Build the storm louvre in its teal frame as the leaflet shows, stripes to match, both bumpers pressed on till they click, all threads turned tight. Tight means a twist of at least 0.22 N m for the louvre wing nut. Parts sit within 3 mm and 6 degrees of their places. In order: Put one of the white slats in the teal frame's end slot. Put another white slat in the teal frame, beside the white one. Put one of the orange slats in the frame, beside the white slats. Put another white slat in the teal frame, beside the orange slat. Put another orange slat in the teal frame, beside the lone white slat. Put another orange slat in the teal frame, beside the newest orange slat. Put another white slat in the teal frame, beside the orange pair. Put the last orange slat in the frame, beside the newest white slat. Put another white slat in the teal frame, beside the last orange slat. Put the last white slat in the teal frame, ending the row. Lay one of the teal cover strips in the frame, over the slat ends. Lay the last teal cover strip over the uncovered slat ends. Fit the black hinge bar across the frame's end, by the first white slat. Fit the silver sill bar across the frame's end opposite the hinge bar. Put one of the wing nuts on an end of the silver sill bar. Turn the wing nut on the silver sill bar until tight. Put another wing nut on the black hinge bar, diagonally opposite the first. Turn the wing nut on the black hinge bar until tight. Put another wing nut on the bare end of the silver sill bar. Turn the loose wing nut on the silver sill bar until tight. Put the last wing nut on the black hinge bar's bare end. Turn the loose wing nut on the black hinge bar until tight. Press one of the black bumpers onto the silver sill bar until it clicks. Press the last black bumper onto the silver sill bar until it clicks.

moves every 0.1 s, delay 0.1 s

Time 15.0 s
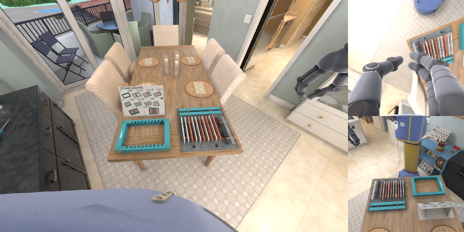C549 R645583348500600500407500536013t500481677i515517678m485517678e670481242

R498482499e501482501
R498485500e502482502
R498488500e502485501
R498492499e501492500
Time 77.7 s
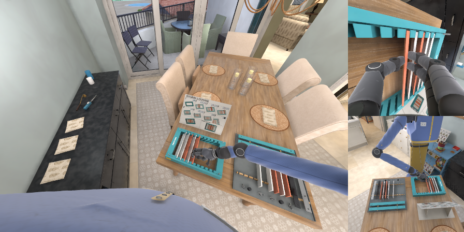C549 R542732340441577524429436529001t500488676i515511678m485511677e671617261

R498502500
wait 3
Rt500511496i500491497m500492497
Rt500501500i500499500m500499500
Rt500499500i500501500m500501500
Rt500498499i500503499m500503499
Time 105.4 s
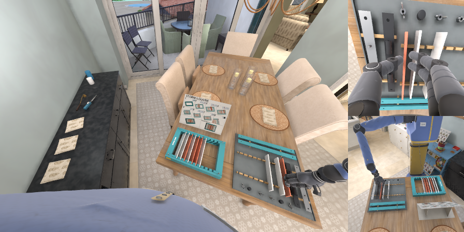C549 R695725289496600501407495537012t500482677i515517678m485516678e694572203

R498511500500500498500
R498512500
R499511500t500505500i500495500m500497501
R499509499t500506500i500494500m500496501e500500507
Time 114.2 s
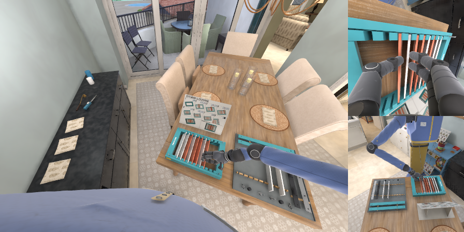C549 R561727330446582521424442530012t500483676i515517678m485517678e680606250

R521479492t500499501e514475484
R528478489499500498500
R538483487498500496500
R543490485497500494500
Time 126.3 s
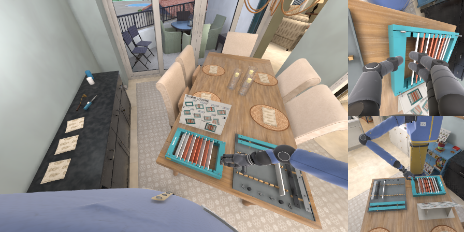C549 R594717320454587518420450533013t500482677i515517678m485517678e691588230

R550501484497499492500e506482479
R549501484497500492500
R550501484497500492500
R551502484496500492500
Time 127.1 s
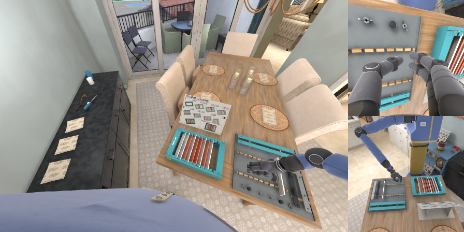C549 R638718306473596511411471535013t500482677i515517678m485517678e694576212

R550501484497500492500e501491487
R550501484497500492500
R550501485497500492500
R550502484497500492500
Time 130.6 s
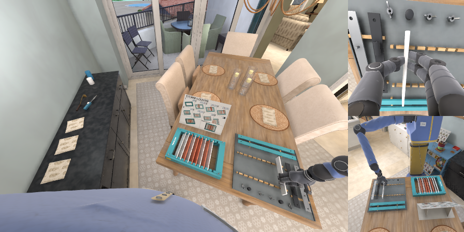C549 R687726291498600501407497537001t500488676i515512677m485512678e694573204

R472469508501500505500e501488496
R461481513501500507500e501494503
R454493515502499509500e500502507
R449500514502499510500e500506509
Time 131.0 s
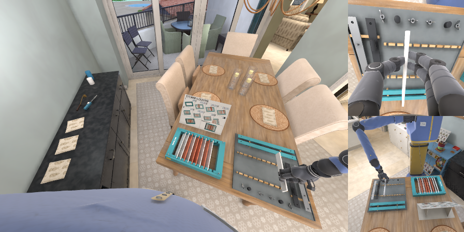C549 R677713295492600503408492538001t500488676i515512677m485512678e694568202

R450500515503500509500e500505509
R449500515503500509500e500506510
R449499514504500510500e500504508
R449499515504500510500
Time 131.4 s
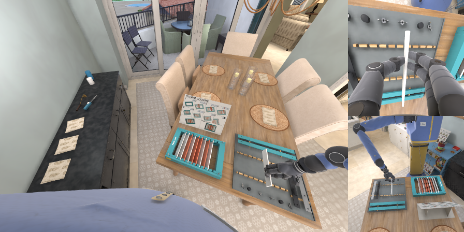C549 R656713301479598506409479537001t500488676i515512678m485512678e694571206

R449499515504500510500
R449500515503499510500
R450500515503499510500
R450500516504500510500
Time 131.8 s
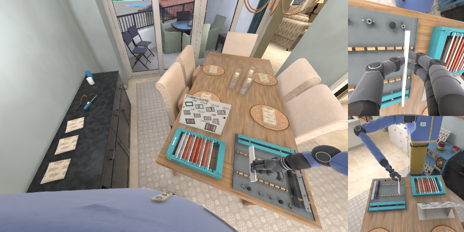C549 R634712308466594511413465535001t500488676i515512678m485512678e694574212

R449500515504500510500e498510513
R450500514504500510500e498508515
R450500515504500509500
R450500515504500509500
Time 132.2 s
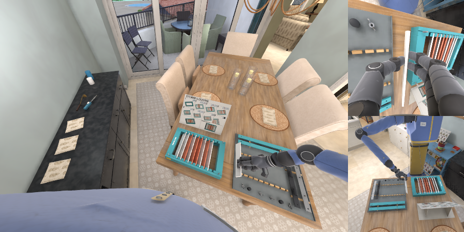C549 R613712314453587515419451533001t500488676i515512678m485511678e693579219

R452502514503500509500
R457508513503500508500
R464514511502500505500
R475516507
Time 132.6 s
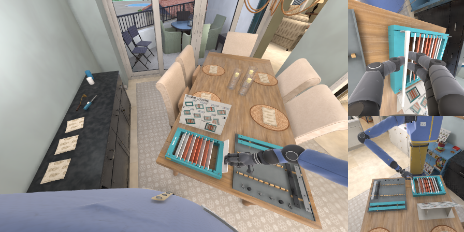C549 R593713321443580518425441530001t500488676i515512678m485511678e691587227

R484514505501501501500e496509510
R492509501e498503505
R497503500
R499501499501500500500
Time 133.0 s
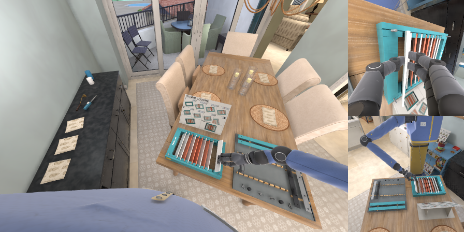C549 R585719323441579519427439530001t500488676i515512678m485511678e689592233

hold
hold
hold
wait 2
R500503500501500503500
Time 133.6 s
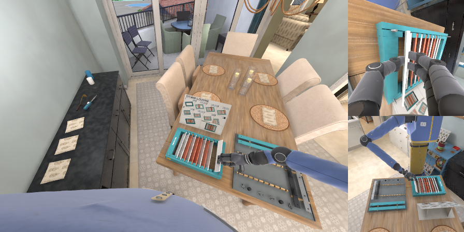C549 R585719323441579519427438530001t500488676i515512678m485511678e689592232

R501506500502500505500
R500507499
R497506500
R495508501
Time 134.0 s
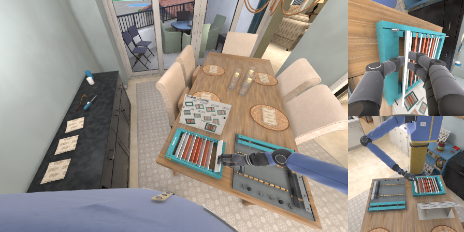C549 R586720323438576520430435529001t500488676i515512678m485511678e689594231

R496508502500500500500
R496508502
R496508502501500500500
R495508500502501499500
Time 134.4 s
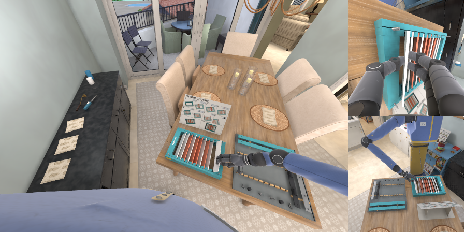C549 R584724324438575520430435529001t500488676i515512678m485511678e688596233

R494507499503502498500
hold
hold
R499500500
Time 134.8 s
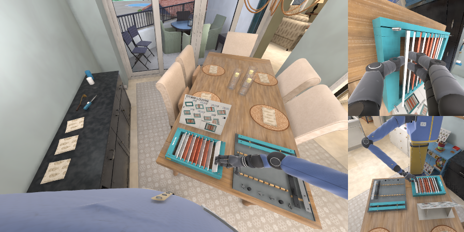C549 R583726324439576523430435528001t500488676i515512678m485512678e687598233

hold
Rt500515493i500487495m500488495
Rt500505498i500496499m500496499
Rt500499500i500501500m500501500
Rt500498500i500502500m500502500
Rt500497500i500503500m500503500
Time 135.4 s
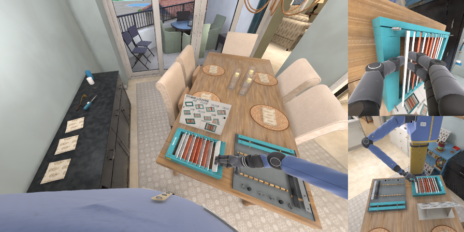C549 R583726324439576523430435528004t500486677i515513678m485512678e687598233

Ri500503500m500503500
Rt500497500
Ri500501500
Rt500497500
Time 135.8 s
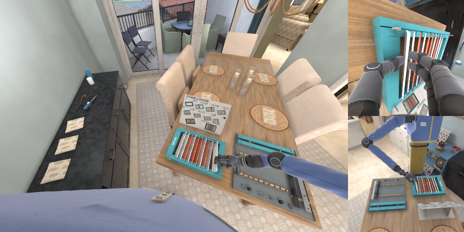C549 R583726324439576523430435528009t500485676i515516678m485516678e687598233

hold
R499499499
R500492497498500495500t500497501
R500484495496500490500t500498501
R495483496497500492500
R488488499
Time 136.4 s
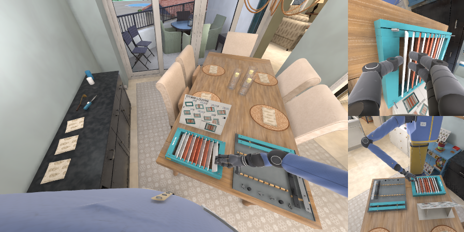C549 R583723323444580521426440530012t500482676i515516678m485516678e688595233

R486501501499500499500i500501500
R487512504e496506513
R487518504e495509513
R489518504e495509510
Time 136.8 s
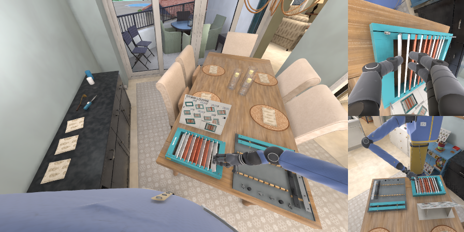C549 R579722324447582520424443531013t500481676i515517678m485516678e687596238

R492512502
Rt500496500i500504500m500505500
R504493498t500485501i500513500m500513500
R512484497501499499500t500482500i500513500m500513500
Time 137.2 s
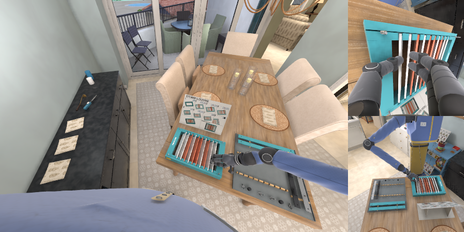C549 R576727325447582520424443531013t500482676i515518678m485517678e685599241

R524478498501496498500t500483500
R533477500501492497500t500492500
R539484506502488495500t500501500m500502500
R542493510502485494500t500505500e504478508
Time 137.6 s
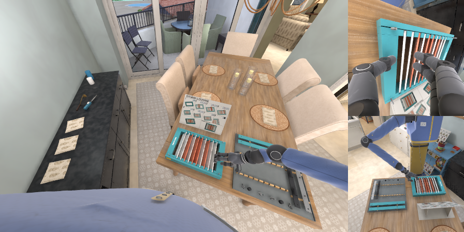C549 R585719325448583519421445525045t500463676i515530678m485530678e689592236

R542498513502483493500
R541500515502483493500
R540502514502483492500
R540502514503483492500
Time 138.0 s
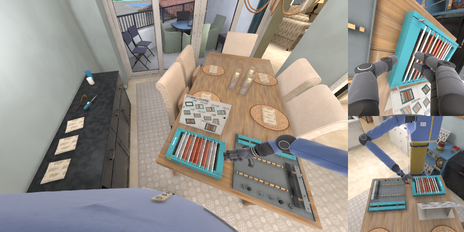C549 R603717329452587510413451504041t500467676i515531678m485531678e689585240

R540501514503483492500
R540501514503483492500e497485523
R539502514502483492500
R540502515503483492500
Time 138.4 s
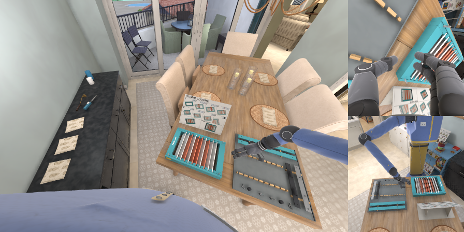C549 R621718335459591503410461480041t500468676i515531678m485531678e689580247

R540502514503483492500
R539502513503483492500
R539502513503483492500
R539501514503483492500
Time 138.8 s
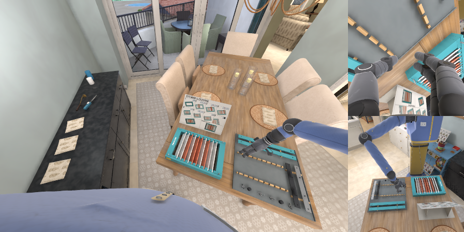C549 R639719341468595498415471456041t500468676i515531678m485531678e687576254

R539502514502484492500e493489523
R539502514503484492500
R539502514503483492500
R539502512503484492500
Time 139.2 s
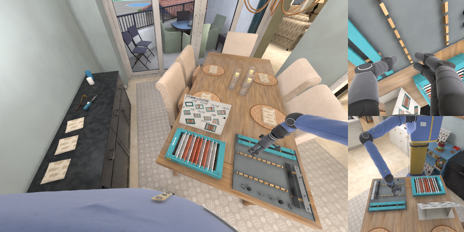C549 R657720347479598496426481435041t500468676i515531678m485531678e685572262

R539501513503484492500
R540502513503483491500
R539502514504483492500e494495516
R537505513504484492500e494497515
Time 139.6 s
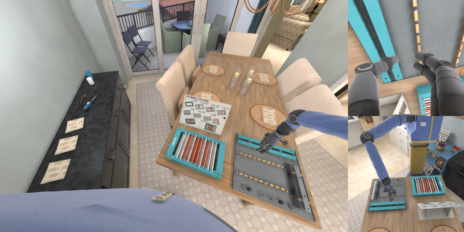C549 R674721352490599496443491418041t500468676i515531678m485531678e682569268

R532513510503487493500e493505515
R524521508502490495500e491512514
R513524505502494497500e492516513
R504520501501497498500
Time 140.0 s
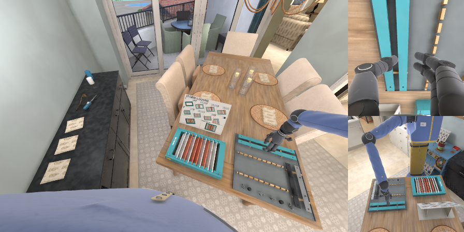C549 R689726357499600499460498408041t500468676i515531678m485531678e680570274

R499512499
hold
hold
hold
